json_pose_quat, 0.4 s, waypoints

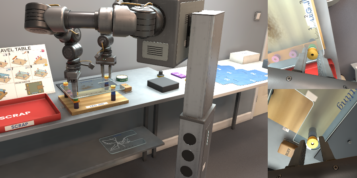R 459 -64 956, 0 0 -100, 97 26 0, 32. L 441 231 955, 0 0 -100, -50 87 0, 23. Base. Camera -404 1159 1453, 45 -82 -36, -87 -49 2
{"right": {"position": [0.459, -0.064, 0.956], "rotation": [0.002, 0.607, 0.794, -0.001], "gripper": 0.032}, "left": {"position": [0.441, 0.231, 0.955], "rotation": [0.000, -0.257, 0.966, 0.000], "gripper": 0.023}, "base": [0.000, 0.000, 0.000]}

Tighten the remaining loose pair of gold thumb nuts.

{"right": {"position": [0.460, -0.064, 0.956], "rotation": [0.001, 0.608, 0.794, -0.001]}, "left": {"position": [0.441, 0.231, 0.951], "rotation": [0.000, 0.190, 0.982, 0.000], "gripper": 0.018}}
